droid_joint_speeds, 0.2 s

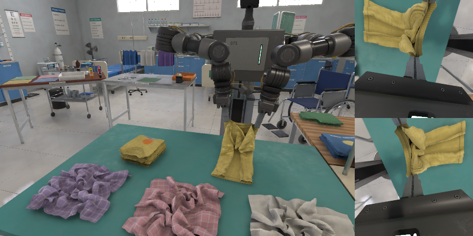R joints 97 16 -102 105 -69 8 95, 469 -59 948, -8 17 -98, 99 -8 -9, 2. L joints 96 17 -103 103 -68 8 82, 478 71 940, -8 -17 -98, -99 9 6, 2. Torso joints 750. Base. Camera 1306 -47 1277, -89 -25 -37, -27 96 0

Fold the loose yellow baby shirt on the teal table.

[-0.02, -0.08, -0.06, -0.55, -0.03, 0.35, -0.44, 1.00, -0.02, -0.13, -0.06, -0.59, -0.04, 0.38, -0.42, 1.00, 0.000, 0.000, 0.000, 0.00]
